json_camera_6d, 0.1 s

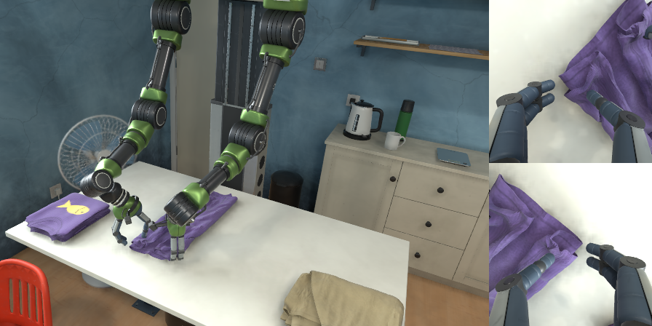R -376 250 1198, 5 90 43, -92 21 -34, 47, tips 0 -33 145, 12 32 146, -12 31 146. L -227 282 1155, -14 85 50, -28 -52 80, 48, tips 0 33 146, 12 -32 147, -12 -32 147. Base. Camera 798, 7 -90 -42
{"right": {"position": [-0.376, 0.250, 1.198], "rotation": [0.395, 0.378, -0.837, -0.917, 0.209, -0.339], "gripper": 0.047, "thumb": [0.000, -0.033, 0.145], "index": [0.012, 0.032, 0.146], "middle": [-0.012, 0.031, 0.146]}, "left": {"position": [-0.227, 0.282, 1.155], "rotation": [-0.948, 0.029, -0.316, -0.284, -0.522, 0.804], "gripper": 0.048, "thumb": [0.000, 0.033, 0.146], "index": [0.012, -0.032, 0.147], "middle": [-0.012, -0.032, 0.147]}, "base": [0.000, 0.000, 0.000]}

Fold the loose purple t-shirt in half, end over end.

{"right": {"position": [-0.375, 0.257, 1.201], "rotation": [0.395, 0.378, -0.837, -0.917, 0.209, -0.339], "gripper": 0.047, "thumb": [0.000, -0.032, 0.145], "index": [0.012, 0.031, 0.146], "middle": [-0.012, 0.031, 0.146]}, "left": {"position": [-0.227, 0.289, 1.158], "rotation": [-0.948, 0.028, -0.318, -0.285, -0.521, 0.804], "gripper": 0.048, "thumb": [0.000, 0.033, 0.146], "index": [0.012, -0.032, 0.147], "middle": [-0.012, -0.032, 0.147]}, "base": [0.000, 0.000, 0.000]}
